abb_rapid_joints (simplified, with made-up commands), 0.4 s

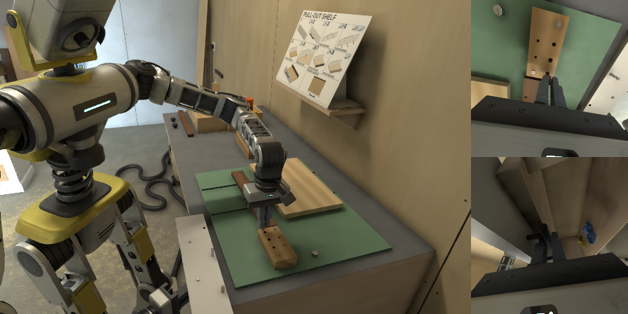R joints 43 35 -114 77 51 51 87, 354 -26 791, 36 93 0, 0 0 -100, 11. L joints 65 34 -76 91 69 -90 4, 468 148 896, 0 0 -100, -78 -63 0, 6. Torso joints 465. Base. Camera 615 -460 1431, -32 82 -48, 93 37 2
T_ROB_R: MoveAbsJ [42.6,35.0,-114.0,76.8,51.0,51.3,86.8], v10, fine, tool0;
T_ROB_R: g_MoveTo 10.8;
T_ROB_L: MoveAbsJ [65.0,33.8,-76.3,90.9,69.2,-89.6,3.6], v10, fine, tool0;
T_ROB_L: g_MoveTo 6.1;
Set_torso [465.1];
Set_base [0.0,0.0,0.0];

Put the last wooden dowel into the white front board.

T_ROB_R: MoveAbsJ [42.6,35.0,-114.0,76.9,51.0,51.4,86.8], v10, fine, tool0;
T_ROB_R: g_MoveTo 0.0;
T_ROB_L: MoveAbsJ [62.7,38.6,-75.8,108.6,68.9,-93.6,15.7], v200, fine, tool0;
T_ROB_L: g_MoveTo 0.1;
